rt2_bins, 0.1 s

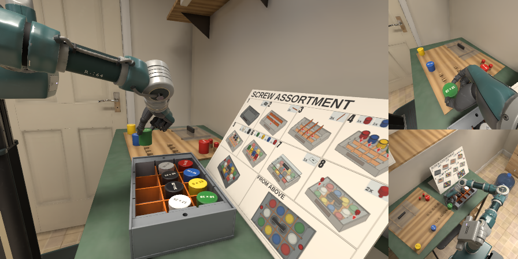R 394 -293 1011, -36 46 -81, 79 61 -1, 24, tips 15 20 124, 15 73 125, 7 45 63, -10 42 56, -22 42 51. Base. Camera 284 -881 1162, 42 88 -25, 91 -42 3

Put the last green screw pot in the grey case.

0 124 110 128 128 128 128 233 128 128 128 128 128 128 128 128 128 128 128 128 128 128 128 128 128 128
